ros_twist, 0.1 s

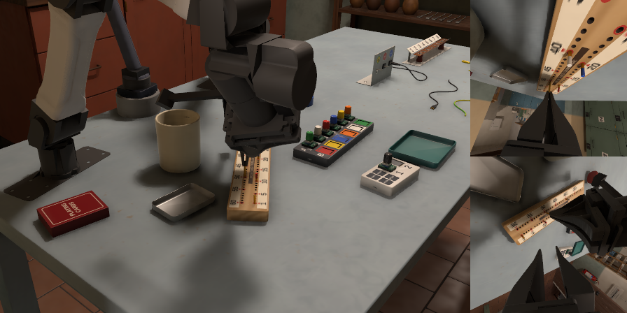R 420 -245 116, 9 62 -78, -29 77 57, 26. L 377 -182 52, 32 -62 -72, 89 46 0, 3. Camera 720 -833 441, -43 77 -46, 87 49 0

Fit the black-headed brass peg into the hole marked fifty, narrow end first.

right_twist: {linear: {x: 0.000, y: 0.000, z: 0.000}, angular: {x: 0.00, y: 0.00, z: 0.00}}
right_gripper: {position: 0.026}
left_twist: {linear: {x: -0.001, y: 0.003, z: -0.015}, angular: {x: 0.00, y: 0.00, z: 0.00}}
left_gripper: {position: 0.000}
